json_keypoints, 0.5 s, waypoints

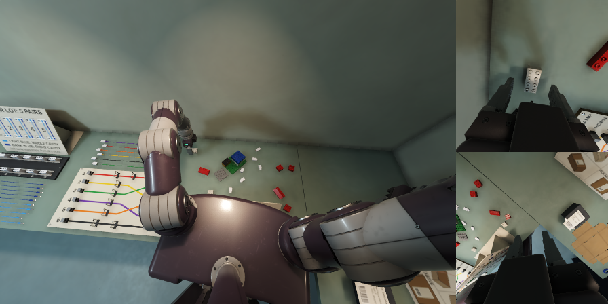R 192 -426 404, 0 -1 -100, -49 -87 1, 42. L 485 348 55, 0 0 -100, -98 -21 0, 74. Base. Head 12 60. Camera 7 14 926, 49 10 -87, 21 -98 0
{"right": {"points": [192.3, -424.7, 523.8, 207.5, -398.5, 403.6, 176.6, -452.7, 404.0]}, "left": {"points": [485.4, 348.2, 174.8, 439.3, 338.3, 54.8, 531.5, 358.2, 54.8]}, "base": [0.0, 0.0, 0.000], "head": [0.208, 1.047]}

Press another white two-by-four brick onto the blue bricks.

{"right": {"points": [192.3, -424.9, 523.7, 207.9, -398.2, 403.7, 177.1, -452.4, 403.8]}, "left": {"points": [484.7, 350.1, 140.3, 452.4, 343.1, 20.3, 517.3, 357.1, 20.3]}, "base": [-0.1, 0.0, 0.000]}
